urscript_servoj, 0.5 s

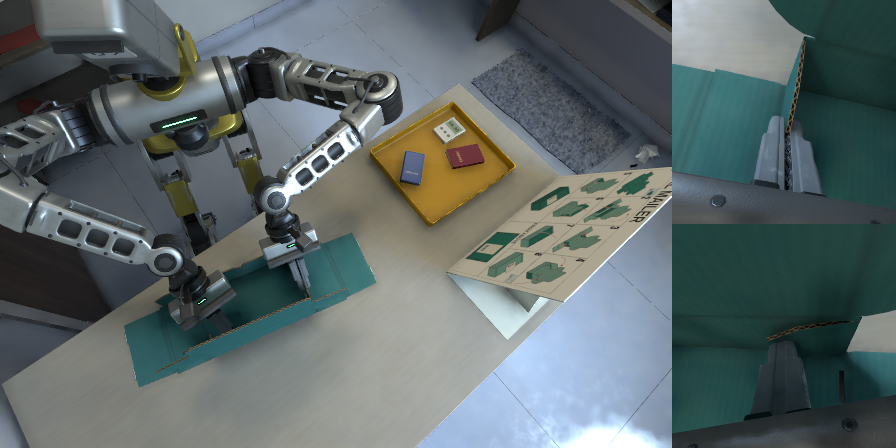R joints 134 14 -137 101 -102 33 80, 566 -42 55, 68 20 -71, 28 -96 0, 0. L joints 114 38 -109 116 -118 71 86, 521 130 44, 68 2 -73, 3 -100 0, 2. Torso joints 236. Base. Camera 715 84 854, -33 19 -92, 38 92 5
servoj([2.3432, 0.2458, -2.3884, 1.7643, -1.7760, 0.5753, 1.4025]) # right
rq_move(255) # right
servoj([1.9949, 0.6668, -1.8982, 2.0181, -2.0579, 1.2464, 1.4990]) # left
rq_move(249) # left
set_torso([0.236])
set_base([0.000, 0.000, 0.0000])

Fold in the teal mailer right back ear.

servoj([2.2971, 0.3802, -2.0940, 1.6184, -1.1697, 1.0361, 0.6583]) # right
servoj([1.9939, 0.6690, -1.8986, 2.0193, -2.0594, 1.2431, 1.4972]) # left
rq_move(255) # left
